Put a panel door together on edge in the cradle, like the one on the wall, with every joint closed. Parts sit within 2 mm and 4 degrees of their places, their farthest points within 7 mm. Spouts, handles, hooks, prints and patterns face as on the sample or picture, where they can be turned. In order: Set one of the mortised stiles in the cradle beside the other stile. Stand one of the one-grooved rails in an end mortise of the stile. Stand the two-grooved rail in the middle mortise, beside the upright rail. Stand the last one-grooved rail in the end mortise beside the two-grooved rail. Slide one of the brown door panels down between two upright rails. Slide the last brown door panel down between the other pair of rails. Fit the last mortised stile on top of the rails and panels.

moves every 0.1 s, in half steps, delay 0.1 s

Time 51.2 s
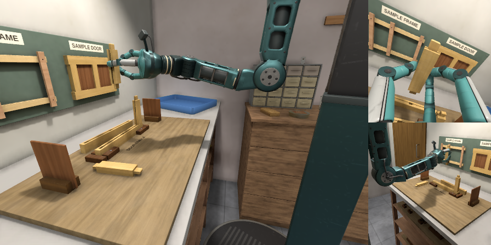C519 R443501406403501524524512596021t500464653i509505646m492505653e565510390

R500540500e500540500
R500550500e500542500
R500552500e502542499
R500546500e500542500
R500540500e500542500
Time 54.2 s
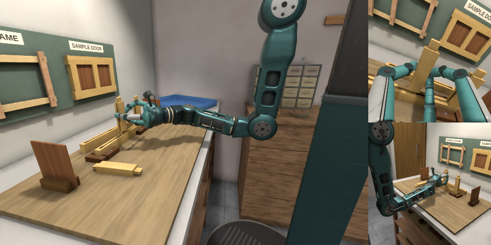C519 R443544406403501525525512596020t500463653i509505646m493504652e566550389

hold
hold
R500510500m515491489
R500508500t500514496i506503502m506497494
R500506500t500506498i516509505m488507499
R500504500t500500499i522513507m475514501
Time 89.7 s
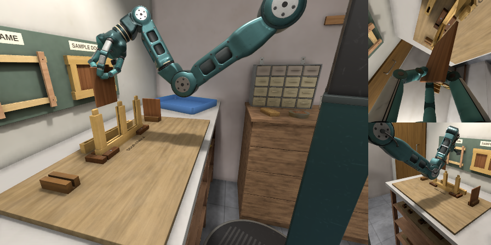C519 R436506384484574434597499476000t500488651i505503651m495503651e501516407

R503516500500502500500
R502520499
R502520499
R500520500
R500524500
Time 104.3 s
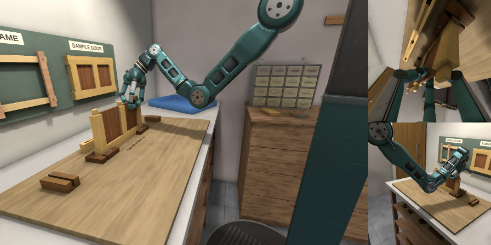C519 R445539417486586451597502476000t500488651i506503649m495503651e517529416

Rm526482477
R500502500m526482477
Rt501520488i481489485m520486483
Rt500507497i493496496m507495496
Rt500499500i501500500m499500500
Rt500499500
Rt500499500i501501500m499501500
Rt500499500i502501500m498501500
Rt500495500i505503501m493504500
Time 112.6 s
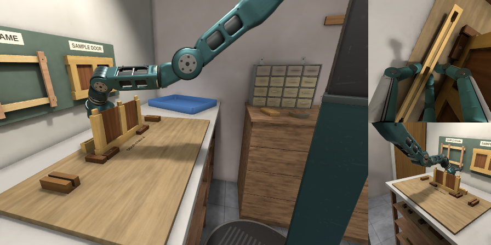C519 R426565411510594533595500469019t500473653i515509650m491505653e502500388

hold
hold
R500482500
R498462501
R498438501
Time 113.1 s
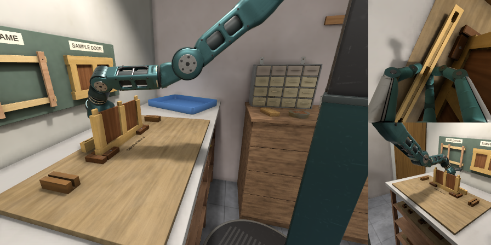C519 R426564411510594533595500469016t500473653i511506648m492505653e502500388

R503420500498502501500
R507404499494506505500
R510396499492508509500
R516392497492510512500
R523394496489512512500
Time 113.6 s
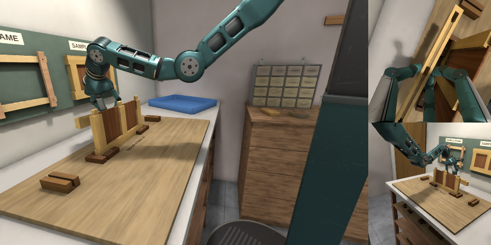C519 R427539411506596529594505465016t500473653i511506648m492505653e504502389

R533398496488512513500
R541402496485512516500
R554418493479512515500
R566438491472512513500
R564466485469510513500
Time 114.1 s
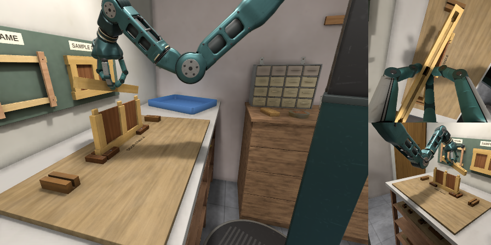C519 R438514409494599513588511454016t500473653i511506648m492505653e506504392

R554488483468506514500
R543504482466504516500
R537512482465502517500
R533514480466500518500
R532514478467500517500
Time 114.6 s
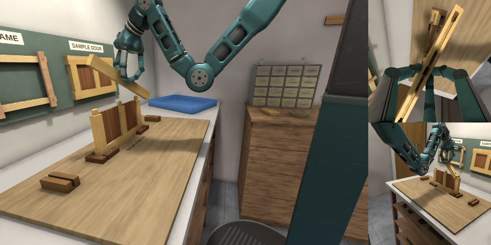C519 R449512404481597486585509448016t500473653i511506648m492505653e514511397

R530514480467500517500
R530516480467500517500
R532516478466502518500
R532516478466502518500
R532516478466500518500
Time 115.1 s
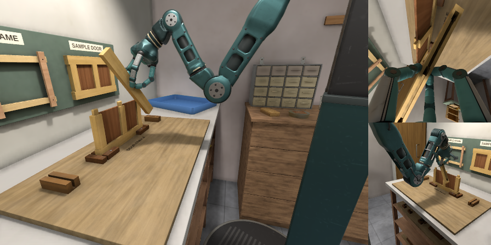C519 R457516397465584458583507445016t500473653i511506648m492505653e531521400

R532516478467500517500
R533516477467500517500
R533518477466500518500
R533520477466502518500
R532526476467502517500
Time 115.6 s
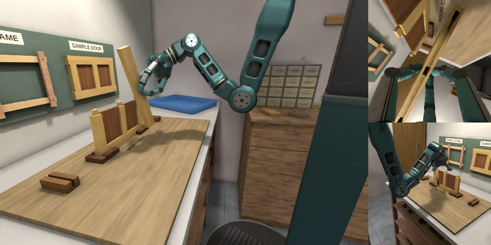C519 R466520390452559435582504443016t500473653i511506648m492505653e553529396

R530538477469502516500
R526548481475502514500
R514546488485502507500
R505538496
R500522500
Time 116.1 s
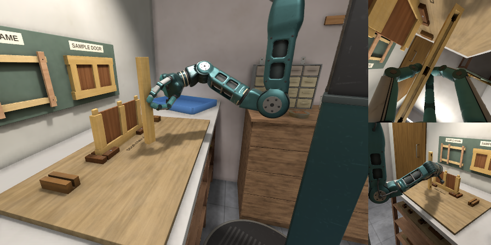C519 R472530384445535424581499441016t500473653i511506648m492505653e573530386

hold
hold
hold
hold
R499502498498502501500
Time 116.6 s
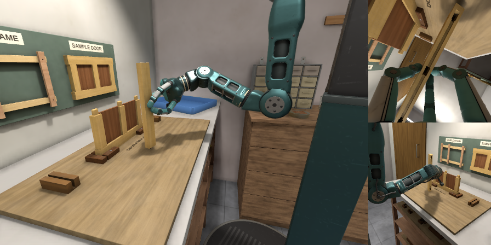C519 R472532385445535425581499441016t500473653i511506648m492505653e573530385

R499506498497504503500
R499512498
R499514498
R500512500
R500508500
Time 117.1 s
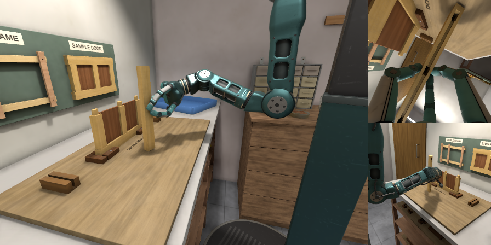C519 R472535384443534425580499439016t500473653i511506648m492505653e575529385

hold
R500502500
hold
hold
Rm511494493
Rt500507497i504502501m504498496
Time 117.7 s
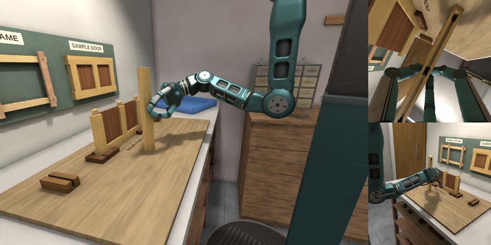C519 R472535384443534425580500439016t500473653i511506648m492505653e575529385

Rt500501499i511506504m491505499
Rt500496499i515509504m483510500
Rt500495500i513507503m482510500
Ri509505502
Ri504502501m494503501
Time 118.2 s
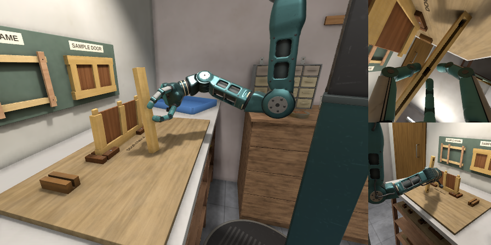C519 R472535384443534425580499439043t500469652i526515652m475515652e575529385

hold
Rt500501500
Rt500501500
hold
hold
R498500501
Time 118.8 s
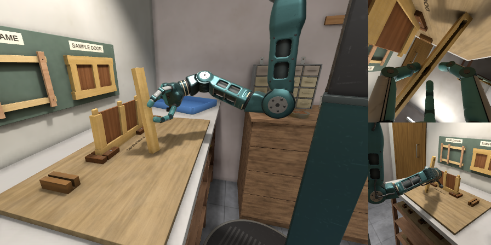C519 R472535384443534425580499439046t500469652i527515653m473516653e575529385

hold
R498500501
R498500501
R497500503
hold
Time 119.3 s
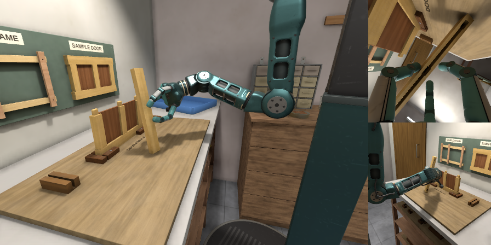C519 R472536385443534425580499439046t500469652i527515653m473516653e574529385

hold
hold
R498500501
hold
hold
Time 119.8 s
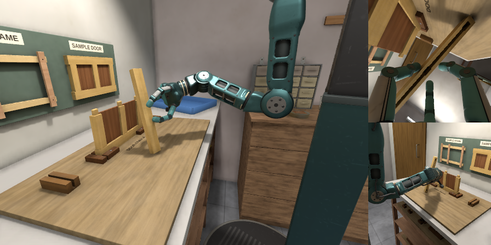C519 R471536385443534425580499439046t500469652i527515653m473516653e574530385

hold
hold
hold
hold
hold
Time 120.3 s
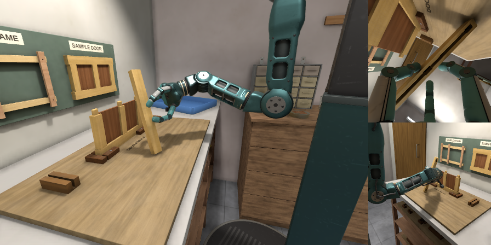C519 R471536385443534425580499439046t500469652i527515653m473516653e574530385

R508496494
R517494489
R520494486
R517494486
R514496488
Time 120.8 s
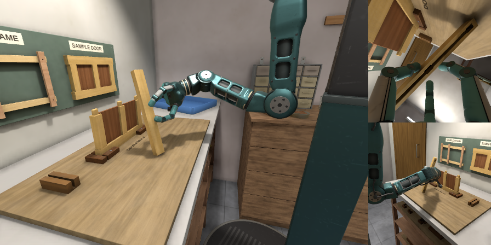C519 R474535383443534425579499439046t500469652i527516653m473516653e577529384

R511498491
R509498492
R508498494
R509498495
R509498495
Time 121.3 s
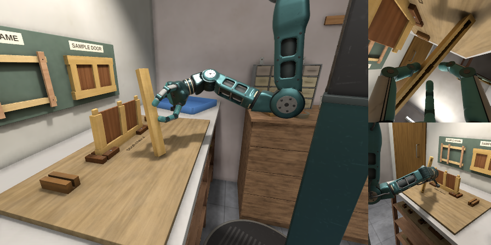C519 R477534381443534425580499439046t500469652i527516653m473516653e580529382

R505500496
hold
hold
hold
R498498501492500494500t500502500i497499499m503498499
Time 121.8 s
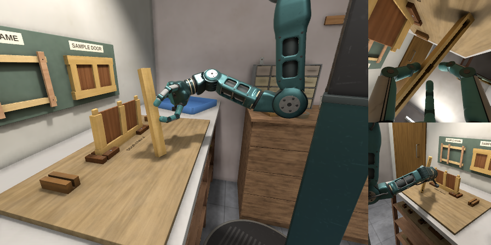C519 R478534380443534425580499439046t500469652i527516653m473516653e581528381

R497496503486500486500t500505499i494496498m507496498
R495494504483500480500t500506498i493496497m508495497
R494494505484500482500t500505498i493496498m507496498
R497496503491500489500t500504499m505497499
hold
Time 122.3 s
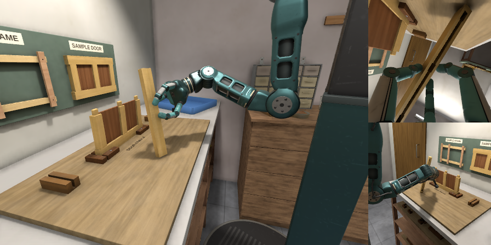C519 R477533381447531421578482440030t500475651i520511650m481511650e576529384

Rt500503500i497498500
Rt500503500m502499500
Rt500504499i496498499
Rm502499499
Rt500504499i496498499m503499499
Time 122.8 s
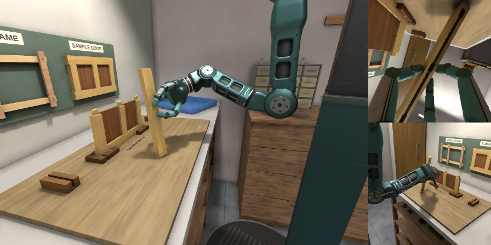C519 R477533380447532421578481440026t500476652i519511651m483510651e576529384

hold
Rt500504499
Rt500505499i496498499
R498500501
R495494504503498503500
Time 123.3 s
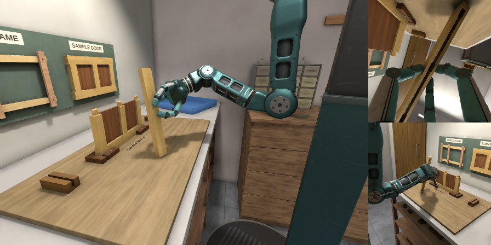C519 R477533380447532421578481440025t500477652i518510651m484509650e576529384

R492490506504496507500
R488492510508492512500
R483496514512490514500
R480500517512490514500
R482502516512492514500
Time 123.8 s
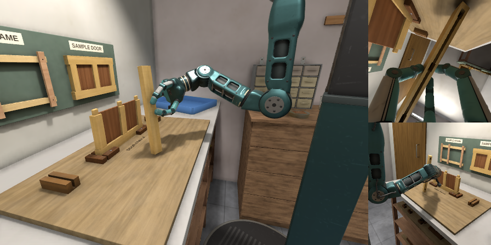C519 R474531382449532420582491444025t500477652i518510651m484509650e572530386

R486502512509494511500
R491502508506496508500
R497500505
R500500503
R500500500500500500500
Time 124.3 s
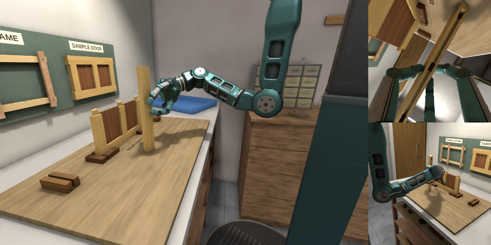C519 R471532385451534420586502448025t500477652i518510651m484509650e568530388

hold
hold
R502502499501502502500
R502504499503506500500
R502504499
R500502500i497498499
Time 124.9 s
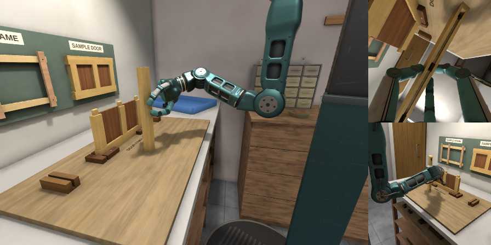C519 R471532385449535422584502446025t500477652i518510651m484509650e570530387

R500502500t500501500i499499500m501500500
R500502500499500498500t500499500i501500500m499500500
R498502501t500499500i501501500m499501500
R498500501499500498500t500499500i502501500m498501500
hold
Rt500498500i502501500m498501500
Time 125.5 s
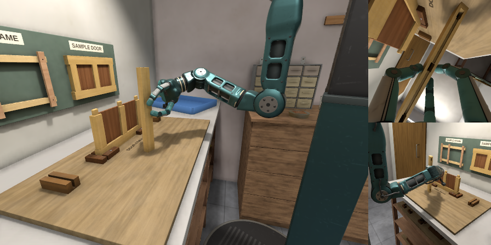C519 R471533385449534421584501446028t500475653i519511651m482510651e569530387

Rt500494500i506504501m494504501
Ri507504501m493504502
Rm493504502
hold
hold
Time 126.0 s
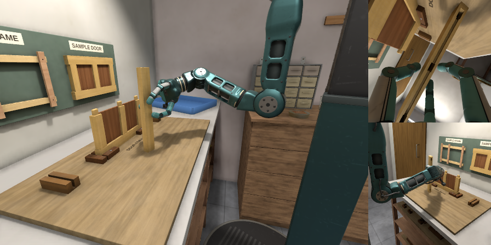C519 R471533385449534421584501446043t500469653i526515652m475514652e569530387

hold
hold
hold
R509500514
R520500530502500499500t500498500i502501500m498501500
R524498550505500496500t500496500i504502500m496502500
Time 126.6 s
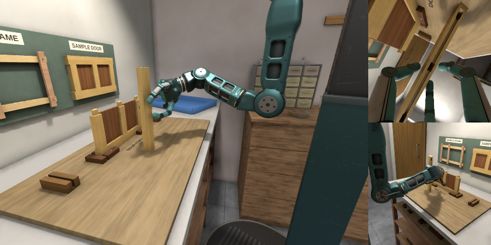C519 R472533387449535421584501446045t500469653i526515652m474515653e569530387

R522496563509498492500
R502494558517496483500
R479490547525496476500
R462488532528496474500
R457488521528496474500
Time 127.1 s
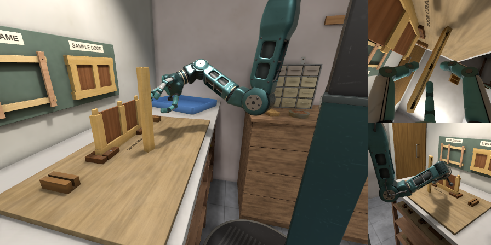C519 R473531402456552427585497448053t500465653i530517652m470517653e557529397

R458486509529496475500
R459486501529496475500
R461486494531496474500
R463488487531496474500
R466488479530496477500
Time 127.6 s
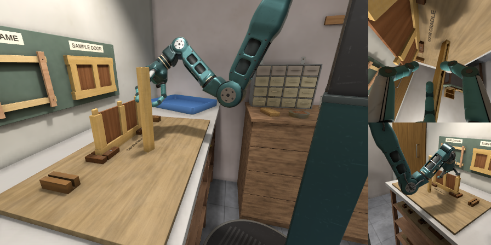C519 R462529403475579443586491449053t500465653i530517652m470517653e536523404

R471488472532496478500
R474486467532496478500
R476488465532496478500
R477490464532498478500
R477492464532498478500
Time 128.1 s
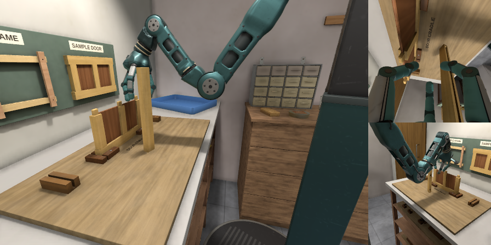C519 R455526396495595468585487449053t500465653i530517652m470517653e518515396

R476494465531496481500
R476498465531496481500
R476500465533498480500
R477500467533498480500
R479500466533496480500
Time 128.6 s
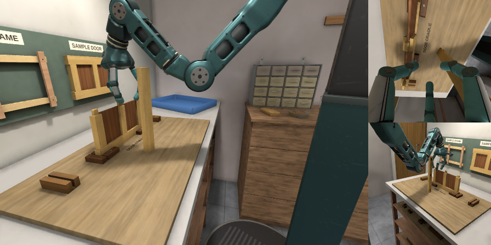C519 R450525387515599498584486447053t500465653i530517652m470517653e507505382

R482502466534496482500
R489506465533498483500
R497508466533498483500
R506512466534498484500
R513516466535498486500
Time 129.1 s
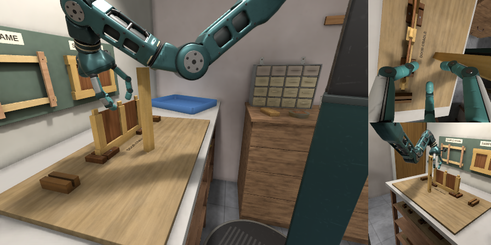C519 R447526379532591528583488445053t500465653i530517652m470517653e502497369

R523518468535500486500
R529518470535500486500
R535522476535498486500
R535526483532498486500
R537526495531498487500
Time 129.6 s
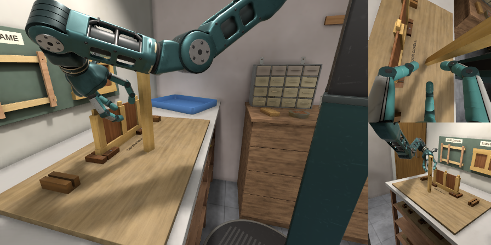C519 R455531372542571556583496444053t500465653i530517652m470517653e504494358

R537524503529498488500
R529520507521500490500
R519512507513500494500
R510506505
R504502502502500499500
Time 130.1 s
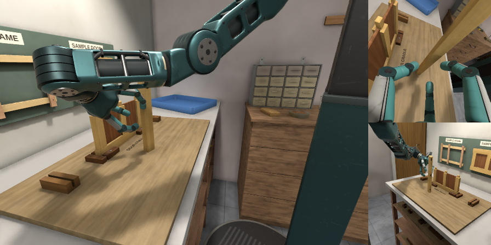C519 R462536373547555569583500444053t500465653i530517652m470517653e506494355

hold
hold
R508500512
R517500523
R524502532
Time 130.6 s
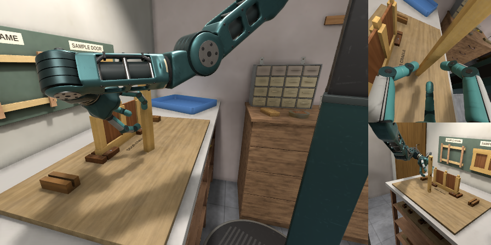C519 R463536374547554570583500444053t500465653i530517652m470517653e507496356

R525500536t500503500i498499500m503498500
R523500533t500509500i493496500m505497500
R516500525t500506500i491495500
R509500514t500506500i496498500m505497500
Rt500504500i496498500m505497500
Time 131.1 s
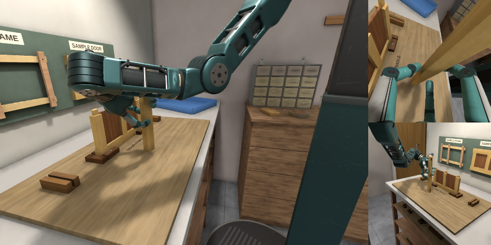C519 R469536382547555569583500444040t500472653i524514653m474515653e515507363

Rt500504499i497498499m504498499
Rt500507498i492495497m508496497
Rt500504500i497498500m504498500
Rt500501500i499499500m502499500
Rt500504498i495497498m505497498
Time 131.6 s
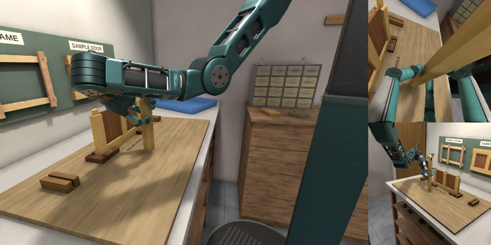C519 R469536382547554570583500444029t500477653i519511652m481511652e515507363

Rt500507497i492495496m508496496
hold
Rt500508497i493496497
Rm505497498
hold
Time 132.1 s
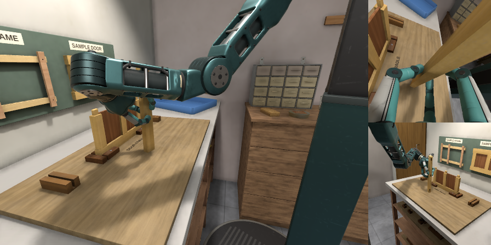C519 R469536382547554570583500444025t500478652i517510651m483510651e515507362

R500498500
R500484500
R500466500498500501500
R493450504491500505500
R484446506482500510500i495495498m505496498
R478458508475500514500i495495498m505496498
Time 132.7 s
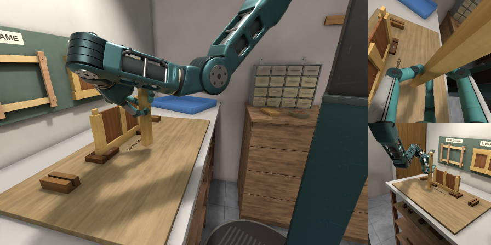C519 R467527383545561566583499444025t500478652i517510651m483510651e514506363

R477474509469498516500i495495498m505496498
R475484511467498517500i495495497m505496498
R475488511467496517500i495495497m504496498
R476490512466496516500i495495497m504496498
R479490515468496514500i495495497m504496498
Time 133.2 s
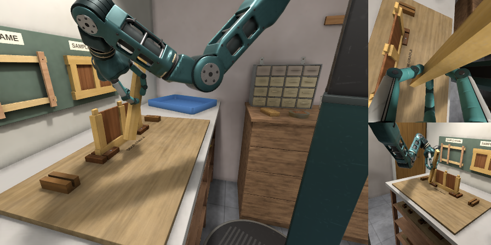C519 R460523385532584544585495447025t500478652i517510651m483510651e511506369

R482488516468494514500i495494498m504496498
R483488517467492517500i495494498m504496498
R484488519467492517500i495494497m504496498
R484486519468492514500i495494497m504495498
R486486520468492514500i495494497m504495498
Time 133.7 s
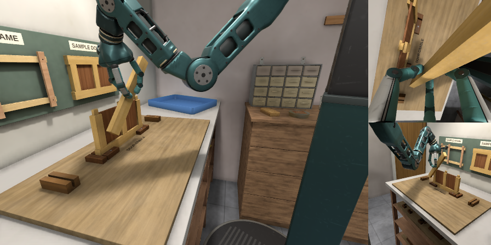C519 R455520389517597518589493455024t500478652i517510651m483510651e509507379

R486486520466492516500i496494497m504495498
R487486522466490516500i496494497m504495498
R487484522468490514500i496494497m504495498
R487484522469492516500i496494497m504495498
R485486523467492517500i496494497m503495498
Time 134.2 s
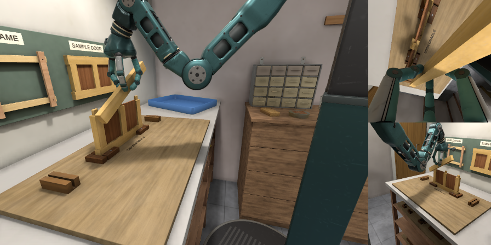C519 R451516393503599488593493465025t500478652i517510651m483510651e509507392

R484488524467492517500i496493497m503495498
R481492527467492517500i496493498m503495498
R476498528467494517500i496493498m503495498
R475506529467494517500i496493498m503495498
R476522528470496517500t500509497i496493497m503495498
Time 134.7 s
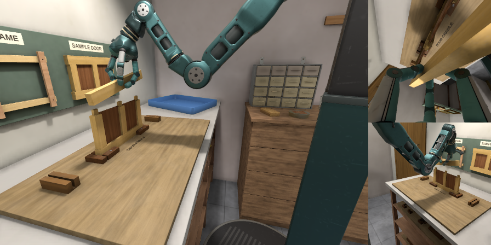C519 R444515400489590459596499473025t500478652i517510651m483510651e513509405

R481536524475496516500i496493497m503495498
R489538515485498510500t500508497i496493497m503495498
R497534505i496493497m503495498
R500520500i496493497m502495498
Ri496493497m502495498
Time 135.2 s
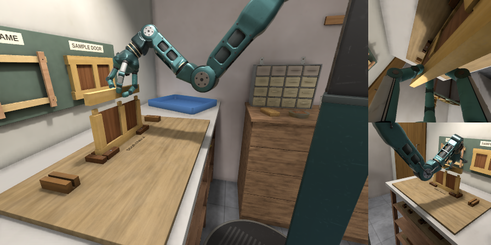C519 R442523403484584448597503474024t500478652i517510651m483510651e518512408

Ri496493497m502495498
Ri497493497m502495498
R502500499i497493497m502495498
R502504499500500497500i497493497m502495498
R503508500i496493498m502495499
R503508500i496493498m502495499
